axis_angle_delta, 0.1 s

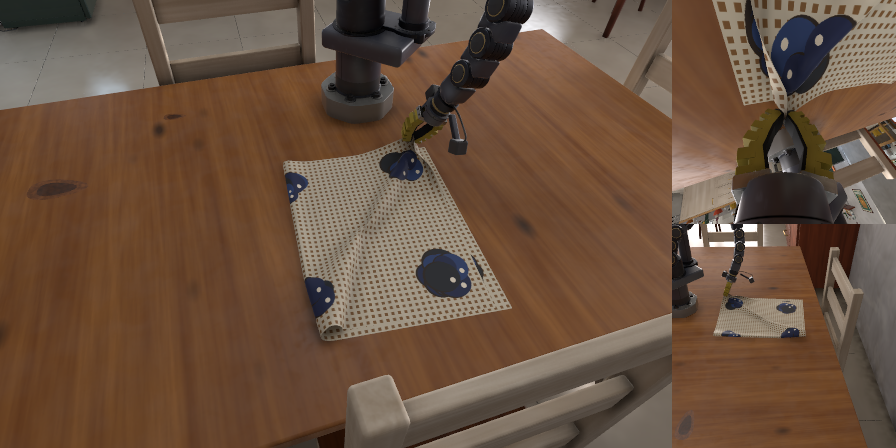R 116 189 55, -4 -47 -88, 64 -69 34, 2. Camera 816 422 576, -59 -34 -74, -51 86 0

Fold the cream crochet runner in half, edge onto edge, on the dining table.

position: 0.1 0.1 0.1; rotation: -0.75 -0.67 0.00 1.2; gripper: 0.5
